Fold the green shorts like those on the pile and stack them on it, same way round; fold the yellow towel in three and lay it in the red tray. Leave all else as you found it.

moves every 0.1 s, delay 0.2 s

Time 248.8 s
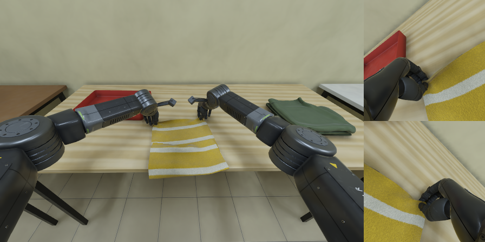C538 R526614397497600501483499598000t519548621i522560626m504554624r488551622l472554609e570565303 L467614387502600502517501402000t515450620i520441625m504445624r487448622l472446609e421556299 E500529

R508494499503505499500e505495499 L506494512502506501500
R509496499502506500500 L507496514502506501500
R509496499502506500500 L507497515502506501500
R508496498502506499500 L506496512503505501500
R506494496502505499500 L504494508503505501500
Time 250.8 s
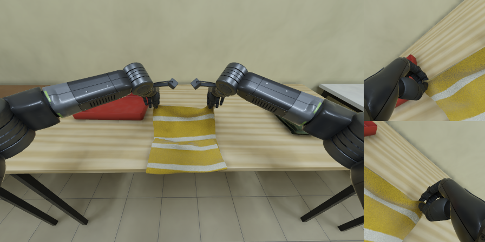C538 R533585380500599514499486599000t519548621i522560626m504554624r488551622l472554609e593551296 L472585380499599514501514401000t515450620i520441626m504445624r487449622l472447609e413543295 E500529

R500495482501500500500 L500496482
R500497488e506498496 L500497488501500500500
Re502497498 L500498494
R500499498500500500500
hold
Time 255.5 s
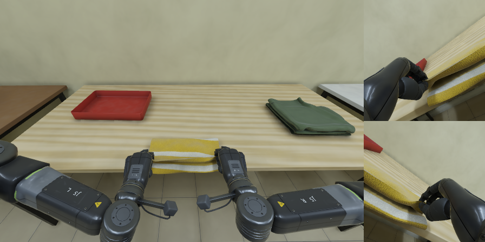C538 R535607328499576564499436576000t519548621i522560626m504554624r488551622l472554609e614576279 L473607324499577564501564423000t515449620i520440626m504446624r487449622l472447609e399564289 E500529

R500498507 L499498507 B492500500
R500499509 L499499509 B490500500
R500499511 L500498511 B488500500
R500499512 L500499512 B487500500
R500499514 L500499514e499494500 B486500500
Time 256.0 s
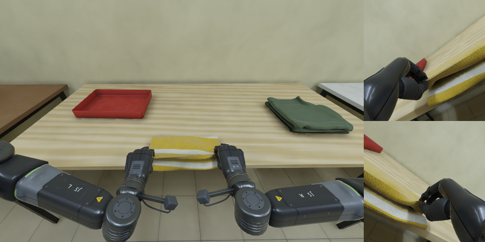C538 R535607331499576564499436576000t519548621i522560626m504554624r488551622l472554609e614574280 L473607327499577564501564423000t515449620i520440626m504446624r487449622l472447609e399563288 E500529

R500499515 L499499515e500494500 B486500500
R500499516 L500498516e500495500 B485500500
R500499516 L500499516e499497500 B484500500
R500498516 L499499516e500497500 B484500499
R499498515 L499499515 B484500499
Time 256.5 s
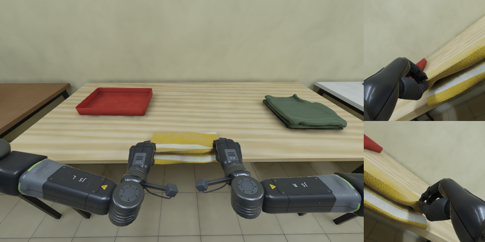C538 R534607339499577564499436577000t519548621i522560626m504554624r488551622l472554609e613573281 L473607335499577564501564423000t515449620i520440626m504446624r487449622l472447609e398561288 E500529

R500499516 L500498516 B485500500
R500499515 L500498515 B485500501
R500499514 L500498514 B486500500
R500498512e497496504 L500499512 B487500500
R500498511e497495504 L500499511 B489500500
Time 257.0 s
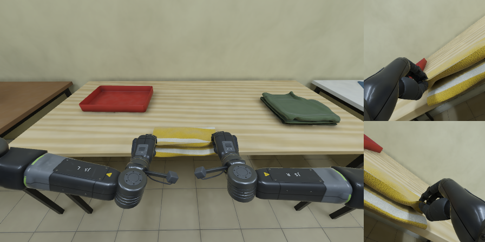C538 R534607348499577564499436577000t519549621i522560626m504554624r488551622l472554609e612573282 L473607344499577564501564423000t515449620i520440626m504446624r487449622l472447609e399560288 E500529

R500499509 L499499509 B491500500
R500500507 L499499508 B493500500
R500499506 L500499505 B494500500
L500499503e502497501 B496500500
R500498501
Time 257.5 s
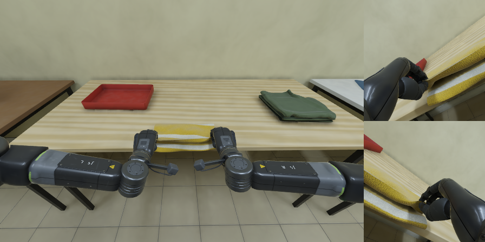C538 R534607353499576564499436576000t519549621i522560626m504554624r488551622l472554609e611571284 L472607349499577564501564423000t515449620i520440626m504446624r487449622l472447609e399560289 E500529

hold
hold
hold
hold
R500500500501500500500 L500500498501500500500
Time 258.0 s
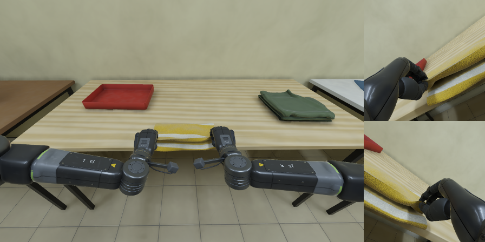C538 R534607354499577564499436577000t519549621i522560626m504554624r488551622l472554609e611571284 L473608350499577564501564423000t515449620i520440626m504446624r487449622l472447609e400560289 E500529

R500501502502500500500 L500501498502500500500
R500503504503500500500 L500503498503500500500
R500504504504500500500 L499502498504500500500t506473482i500527488
R500502503502500500500t501522488i497479492m501493497r500501500l500501500 L499501497502500500500t504481489i500522491m501507497r500498500l500498500
R500499501500500500500t498503498i498489496m501500499r500505500l500505500 L499499498500500500500t501500500i501510497m501501500r500495500l500495500
